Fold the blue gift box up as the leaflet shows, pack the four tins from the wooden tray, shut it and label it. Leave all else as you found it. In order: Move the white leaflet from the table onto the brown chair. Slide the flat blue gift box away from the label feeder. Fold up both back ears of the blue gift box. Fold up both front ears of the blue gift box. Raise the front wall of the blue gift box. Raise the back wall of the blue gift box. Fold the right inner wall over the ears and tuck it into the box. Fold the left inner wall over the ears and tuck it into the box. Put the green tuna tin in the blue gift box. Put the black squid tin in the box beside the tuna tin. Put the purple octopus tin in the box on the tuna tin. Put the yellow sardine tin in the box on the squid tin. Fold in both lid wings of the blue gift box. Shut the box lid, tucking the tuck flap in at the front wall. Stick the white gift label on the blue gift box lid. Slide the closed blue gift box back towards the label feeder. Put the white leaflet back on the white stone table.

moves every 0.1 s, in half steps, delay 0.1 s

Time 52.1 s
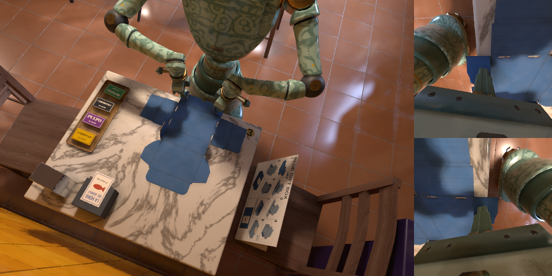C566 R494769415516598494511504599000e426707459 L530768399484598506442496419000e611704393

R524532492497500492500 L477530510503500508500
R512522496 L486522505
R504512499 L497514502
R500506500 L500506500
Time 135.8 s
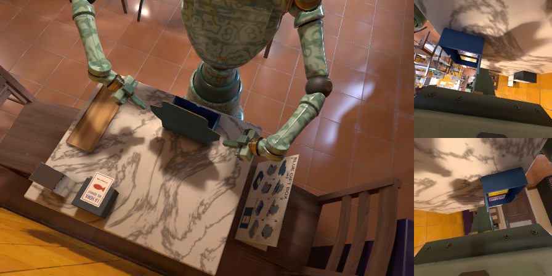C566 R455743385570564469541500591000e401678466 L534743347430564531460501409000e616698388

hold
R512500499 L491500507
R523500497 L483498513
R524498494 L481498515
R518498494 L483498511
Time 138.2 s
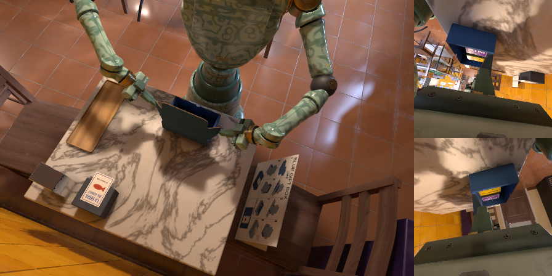C566 R467743390570565469541500591000e401678467 L530742360430564531460500408000e623700391

R548500500e504508479 L468502537
R545500493 L465498530
R512498499 L492498506
R468498507 L527500482
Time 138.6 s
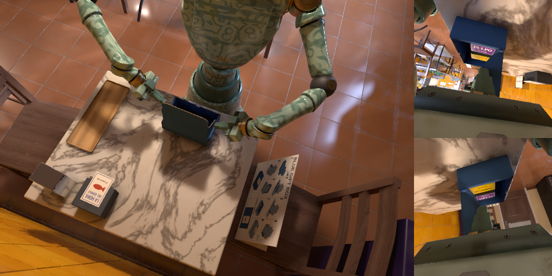C566 R476743390570564469541500591000e401679464 L524742367430564531460500408000e622701392

R444498506 L542500462
R442500494500500500510 L534498453500500500510
R453500468 L507498441
R468500446500500500536 L479500440500500500529
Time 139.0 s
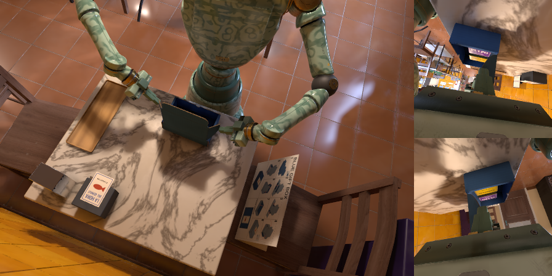C566 R465743390570565469541500591010e401678466 L531742358430564531460500408010e621699390

R483500442 L465500451
R497498454500500500519 L466500466500500500520
R514498479 L476498496
R527500502 L486498521
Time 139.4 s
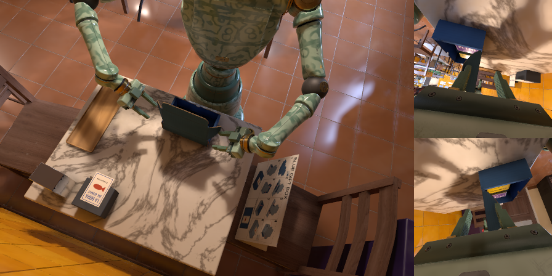C566 R462743379570564469540499592058e402682460 L525743349430564532459501409058e611698387

R533500510 L488500530
R533498507 L484498528
R531498501 L478498524
R530498497 L476498521
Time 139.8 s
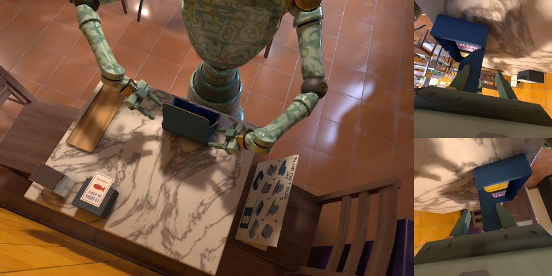C566 R469743380570565469541500591058e403682459 L522743354430564531460500409058e612700388

R529498495 L476500518
R525498493499500498492e503500485 L479500516500500500492
R522500496 L481500515
R520498497500500500480 L482498516500500500483
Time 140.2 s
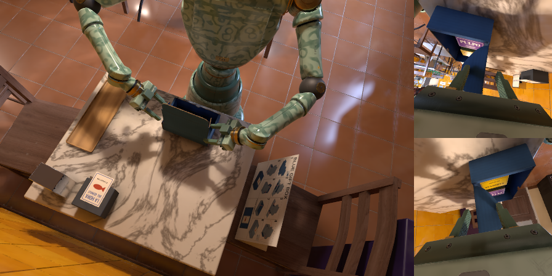C566 R475743379570564469540500591050e404683456 L517743358430564531459500409051e611700388

R519500498 L484498512
R518500497500500500489 L485498509498500501488
R516500495 L486500505
R514498495500500500489 L488500504500500500490
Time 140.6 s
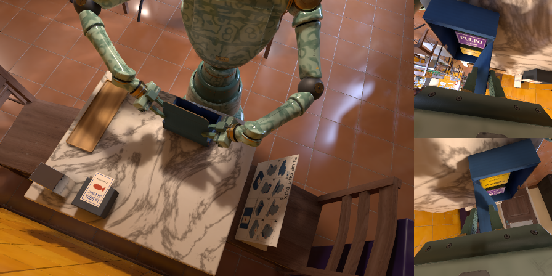C566 R478743378570564469541500591025e404684454 L514743360430564531459500409025e609701388

R509498493 L490500500
R507500492 L492500499
R504500495500500500497 L494500499500498500497
R503500498
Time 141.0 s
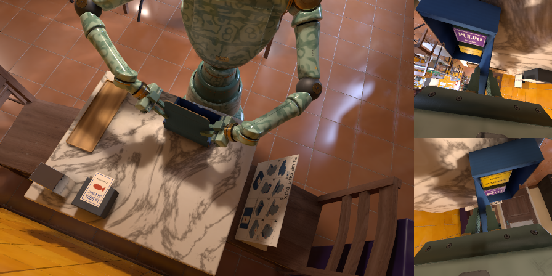C566 R479743377570564469541500591013e405684452 L512743360430565531459500409012e608701388

hold
R503500500499500498494 L500500500501500502494
R503500500499500498494 L498500501501500502494
R503500500 L497500500
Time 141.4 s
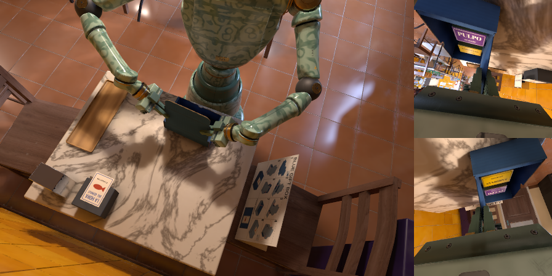C566 R479743377570564469541500591005e405685452 L512743360430564532459500409008e608701388

hold
hold
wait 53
L504500502
L510500503500496500517e517496499
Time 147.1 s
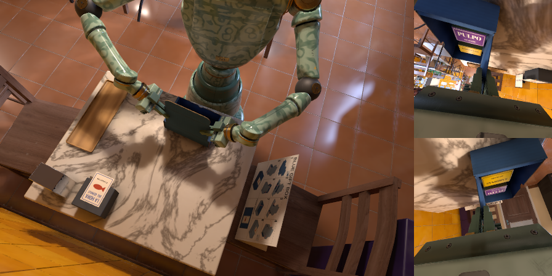C566 R479743377570564469540500591005e405685452 L512743360430564532458500409007e608701388

L521500501
L529498498500498500516
L532498493
R501500502498500501500 L535500486500500500505
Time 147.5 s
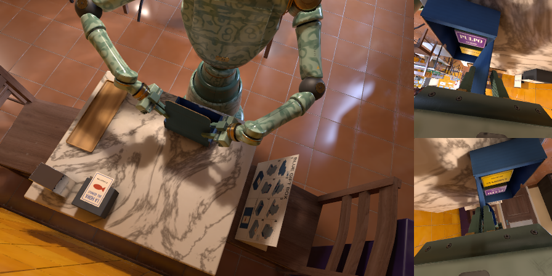C566 R479743377570564469540500592005e405685452 L517743360430564531459500409035e613700388

R502500506491500505500 L544500481
R506500511482502509500 L547494479500500497500
R507502515476502511500 L534472481497502487500
R506504518473500514500 L511450489495504474505
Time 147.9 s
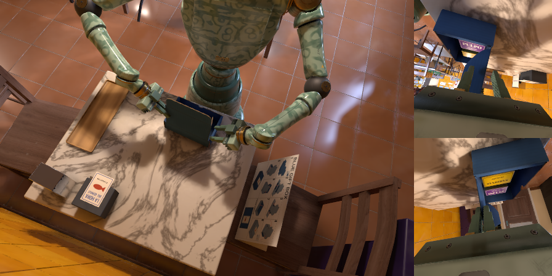C566 R480743378567564463541510591005e404684455 L526742356431566531459501409040e617697387

R506506518468500515490 L501438492494504466500
R508508519468500515500 L497434492496504465500
R505506514479500509500 L495434494494504466500
L486438498494506466504
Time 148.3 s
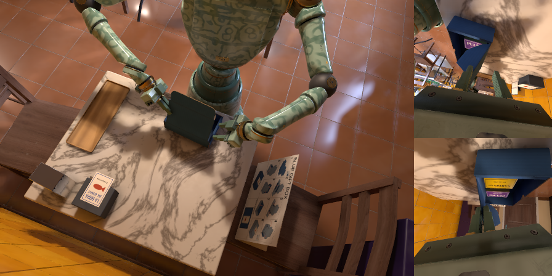C566 R482744382561561449538533586004e403685460 L526728354449581530458507410045e612682380

L472450509493506465500
L459464519495504464503
L451482528496504465500
L446494532494506466500
